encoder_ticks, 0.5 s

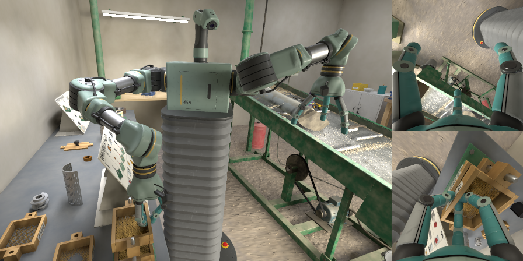R joints 88 20 -106 84 -116 87 -76, 545 -86 133, 1 -1 -100, 43 -90 1, 3, tips 0 -13 146, 5 5 144, -5 6 144. L joints 99 -9 67 125 20 132 101, 293 432 381, 0 0 -100, 0 -100 0, 142, tips 0 82 147, 71 -41 147, -71 -41 147. Torso joints 496. Base. Camera 1009 94 572, -94 -10 -33, -11 99 3
3053,2270,840,3001,724,3038,1185,3,0,-13,146,5,5,144,-5,6,144,3172,1950,2806,3470,2273,3552,3192,142,0,82,147,71,-41,147,-71,-41,147,496,0,0,2048

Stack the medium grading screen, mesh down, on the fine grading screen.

3010,2260,831,2973,706,3002,1193,21,0,11,131,-20,-12,121,19,-11,122,3172,1951,2806,3470,2273,3552,3192,142,0,82,147,71,-41,147,-71,-41,147,496,0,0,2048
